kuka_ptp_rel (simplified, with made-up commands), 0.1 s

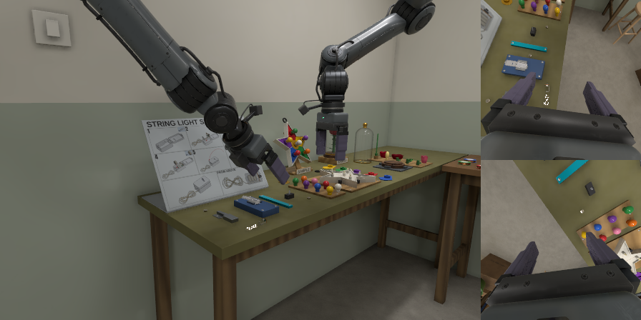R joints 49 46 -99 106 -56 -37 -115, 289 -217 167, 0 0 -100, 97 -26 0, 94. L joints 49 39 -126 101 8 -11 -139, 247 47 147, 11 -67 -73, -99 -15 0, 94. Torso joints 693. Base. Camera -338 476 321, 84 -50 -19, -51 -86 0

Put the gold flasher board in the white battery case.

SET_base({forward 8.8, left -12.3, turn_left 1.75})
